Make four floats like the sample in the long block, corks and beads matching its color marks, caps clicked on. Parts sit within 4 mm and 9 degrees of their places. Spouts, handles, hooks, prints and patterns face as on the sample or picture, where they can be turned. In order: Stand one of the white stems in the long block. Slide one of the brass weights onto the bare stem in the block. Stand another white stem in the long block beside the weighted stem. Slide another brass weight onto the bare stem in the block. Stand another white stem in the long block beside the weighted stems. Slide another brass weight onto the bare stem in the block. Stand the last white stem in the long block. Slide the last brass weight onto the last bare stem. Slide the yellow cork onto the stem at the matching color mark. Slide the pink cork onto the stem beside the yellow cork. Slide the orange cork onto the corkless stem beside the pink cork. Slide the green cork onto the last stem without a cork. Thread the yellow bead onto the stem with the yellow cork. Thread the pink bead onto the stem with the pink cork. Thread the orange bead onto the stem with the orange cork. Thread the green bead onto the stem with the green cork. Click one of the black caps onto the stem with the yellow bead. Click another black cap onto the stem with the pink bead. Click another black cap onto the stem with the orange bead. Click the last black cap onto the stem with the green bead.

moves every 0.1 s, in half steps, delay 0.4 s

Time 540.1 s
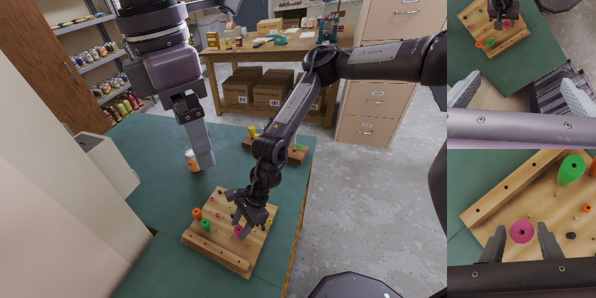C540 R484656327455587479458500591042e561560393 L480545307500600500539500408110e540478247

hold
R502498498500500500486
hold
hold
hold
hold
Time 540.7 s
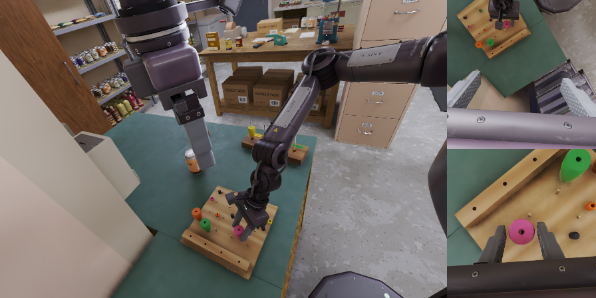C540 R485658327455587479458500591042e560562392 L480545307500600500539500408110e540478247

hold
R505480507500500500495
R511462521
R524454549500498500500
R534454576500496500500e556460548
R540458591500494500500
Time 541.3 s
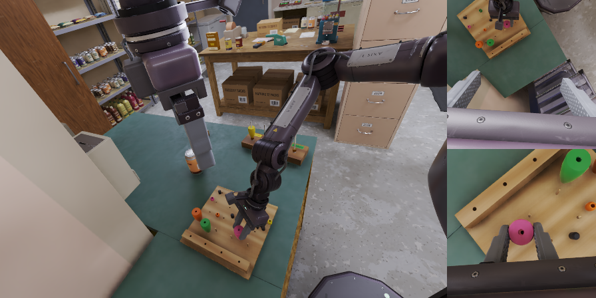C540 R485658327455587479458500591032e560562392 L480545307500600500539500408110e540478247

R543462595
R543468595500496500500
R541470595500496500500
R541470595500496498500
R541470595500496500500
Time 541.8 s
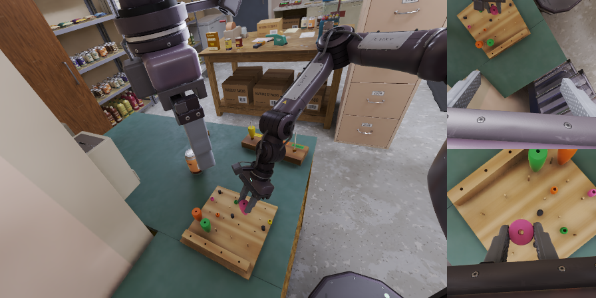C540 R492646346455586478455500589032e573553403 L480545307500600500539500408110e540478247

R541472593500496500500e571482513
R541470593502494500500e562480509
R541470595
R543470595500496498500
R543470595500496498500
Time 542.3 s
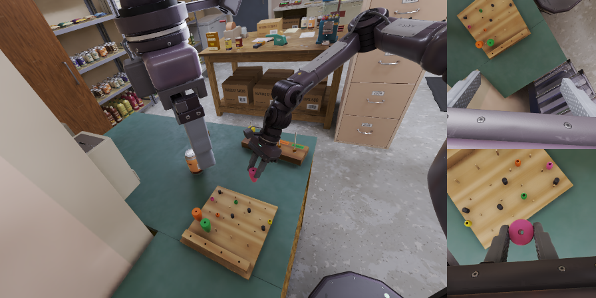C540 R504638373456586475452500588032e598548412 L480545307500600500539500408110e540478247

R541470595500496500500
R541470595500496500500
R541470595502496500500
R541470593502496500500
R541470593500496500500
